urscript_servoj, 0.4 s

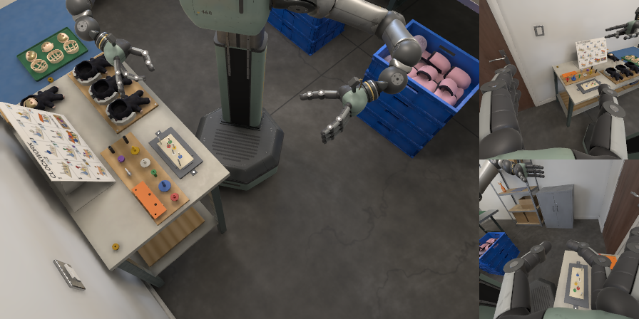R joints -45 54 53 142 -50 34 156, 353 -212 1221, 36 89 -27, 92 -39 -6, 24, tips 0 -21 145, 23 103 129, 0 20 147, -23 103 129. L joints -30 59 56 121 -62 39 145, 438 343 1271, 52 -82 -25, -86 -51 -10, 126, tips 0 76 145, 23 -74 147, 0 -74 147, -23 -74 147. Torso joints 858. Base. Camera 1028 261 2175, -41 -10 -91, -21 98 -1
servoj([-0.7907, 0.9493, 0.9297, 2.4849, -0.8692, 0.5858, 2.7205]) # right
rq_move(207) # right
set_thumb([0.000, -0.021, 0.145]) # right
set_index([0.023, 0.103, 0.129]) # right
set_middle([0.000, 0.020, 0.147]) # right
set_ring([-0.023, 0.103, 0.129]) # right
servoj([-0.5262, 1.0281, 0.9843, 2.1100, -1.0817, 0.6733, 2.5331]) # left
rq_move(0) # left
set_thumb([0.000, 0.076, 0.145]) # left
set_index([0.023, -0.074, 0.147]) # left
set_middle([0.000, -0.074, 0.147]) # left
set_ring([-0.023, -0.074, 0.147]) # left
set_torso([0.858])
set_base([0.000, 0.000, 0.0000])

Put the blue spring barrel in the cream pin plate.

servoj([-0.7477, 0.9445, 0.8766, 2.4674, -0.8773, 0.5611, 2.6606]) # right
servoj([-0.5273, 1.0271, 0.9823, 2.1099, -1.0808, 0.6722, 2.5306]) # left
set_torso([0.859])
set_base([0.000, 0.000, 0.0001])
